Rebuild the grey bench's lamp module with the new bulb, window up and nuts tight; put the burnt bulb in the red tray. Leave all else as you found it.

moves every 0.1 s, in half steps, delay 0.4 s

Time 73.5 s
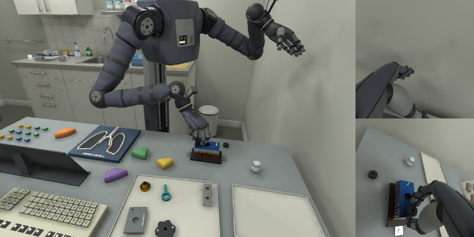C528 R522613418501600501570500429030t515525624i524570626m507570626r490540566l479539560e422574436 L616530457513566426405487471096t515512623i521394624m504394625r487393622l472396602e611545542

R501500498499596504500t500505500i500494500m500494500
R502500501499562502500t500499500i500494500m500494500
Rt501505499i500498499m500498499l500501499
R499500502499504502500t502511497i499496498m500497498r500500497l500500498
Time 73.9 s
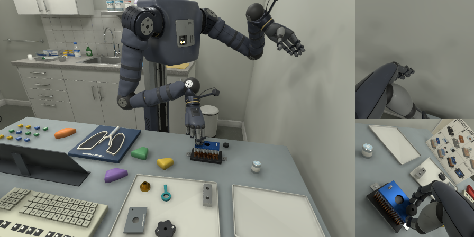C528 R522613418501600501501501400026t515526624i524567626m507567626r490540566l479539560e442586459 L616530458513566426405487471096t515512623i521394624m504394625r487393622l472396602e612545542

Rt502516496i499495498m499495497l501500497
R500500500t502514496r500500497l501500497
R501500498500494500500i499493498m499494497r500500497
R499500497500458500500i499492498r500500497l500500497
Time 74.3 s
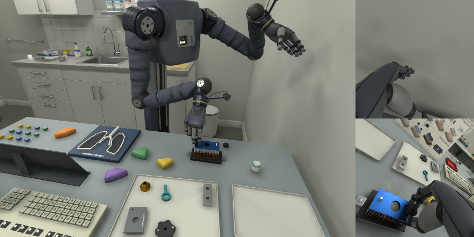C528 R522613418500600500465500406021t514527624i524563626m507563626r490540566l479539559e457589466 L616530458513566426405487471096t515512623i521394624m504394625r487393622l472396602e612545542

R499498497500418500500m500494498r500500497e406486443
R499498497500400500500r500500497l500500498
R501500498501398498500r500501497l500501498e389460407
R500498500501398498500
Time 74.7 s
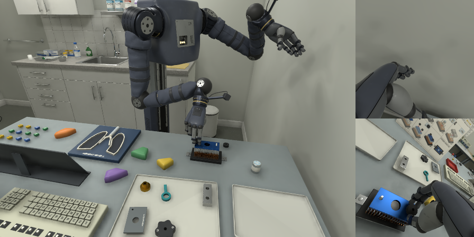C528 R522613418500600500470500405018t514530624i524564625m506563625r490540562l479539556e457589466 L616530458513566426405487471096t515512623i521394624m504394625r487393622l472396602e612545542

R502498501500398500500
R502498501500398500500t500514496m500496498r499501498l500501499e425416371
R500498500503396499500
R499498502503396499500
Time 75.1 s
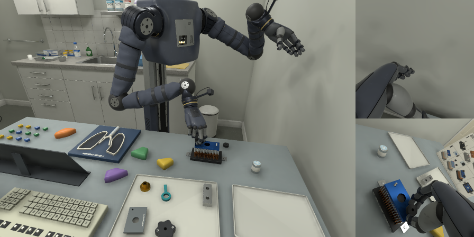C528 R522613418500600500541500409018t515529624i524563625m506562625r491540558l479540553e435584451 L616530457513566426405487472096t515512623i521394624m504394625r487393622l472396602e612545542

R501498503503398499500r500502499l500501499
R500498500503406499500
R500498500503414499500
R500498500503414499500e535466451
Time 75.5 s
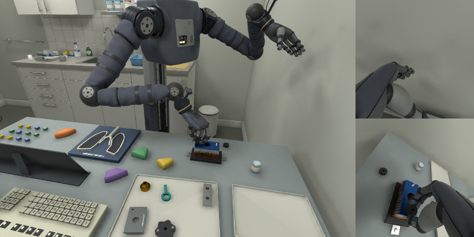C528 R522613418499600499593501464018t514529624i524563625m506562625r490541556l478541552e420566424 L616530457513566426405487471096t515512623i521394624m504394625r487393622l472396602e612545542

R500498500503412499500
R500498500502410501500
R500498500500404500500
R500498500500398500500
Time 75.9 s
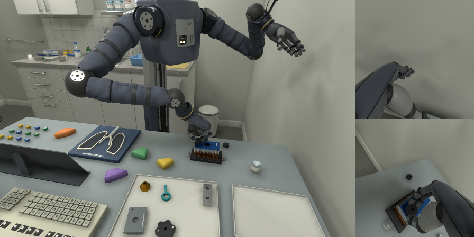C528 R522613418499600499595501531018t513530624i524563625m506563625r490543556l478542551e422548403 L616530457513566426405487471096t515512623i521394624m504394625r487393622l472396602e612545542

R500500500502398501500
R500498500502414501500
R500494500500452500500t503513496m500494498
hold
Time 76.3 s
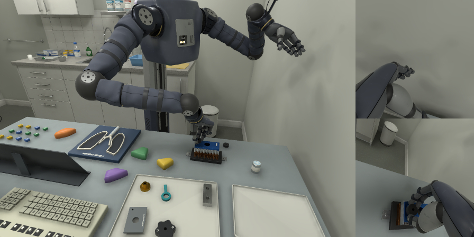C528 R522613418500600499560501580018t513530624i524563625m506563625r490543556l478542551e433549397 L616530457513566426405487471096t515512623i521394624m504394625r487393622l472396602e611545542

hold
R499498502
hold
hold
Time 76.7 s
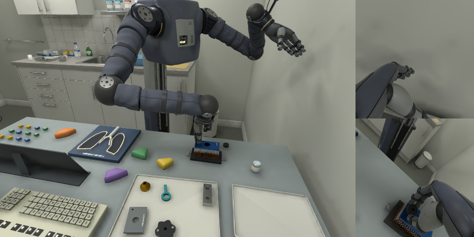C528 R522612418500600500505500600018t513530624i524563625m506563625r490543556l478542551e447552395 L616530457513566426405487471096t515512623i521394624m504394625r487393622l472396602e612545542

R500488500
R499476504
R494472521
R491474543500506500500
